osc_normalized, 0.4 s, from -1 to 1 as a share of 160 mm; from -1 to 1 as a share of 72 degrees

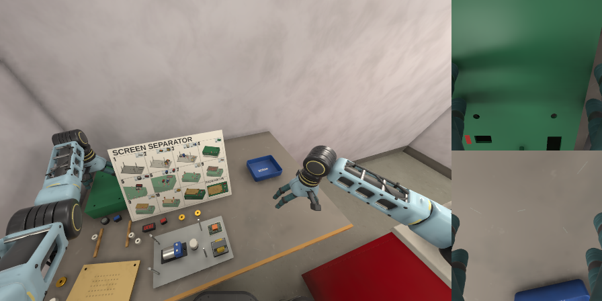R 418 -258 102, 0 0 -100, 0 100 0, 112, tips 19 -66 131, 19 66 131, -19 66 131, -19 -66 131. L 535 529 78, 0 0 -100, -34 94 0, 112, tips 19 66 131, 19 -67 131, -19 -67 131, -19 66 131. Base. Head 0 43. Camera 137 0 626, 73 0 -68, 0 -100 0

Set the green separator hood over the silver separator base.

[0.000, 0.000, 0.000, 0.000, 0.000, 0.000, -1.00, 0.000, 0.000, 0.000, 0.000, 0.000, 0.000, 0.000, 0.000, 0.000, 0.000, 0.000, 0.000, 0.007, 0.037, 0.085, 0.000, -0.003, 0.017, -0.61, -0.001, -0.091, 0.002, 0.000, 0.084, 0.000, 0.000, 0.085, 0.004, 0.000, -0.087, 0.002, 0.000, 0.000, 0.000, 0.000, 0.000]
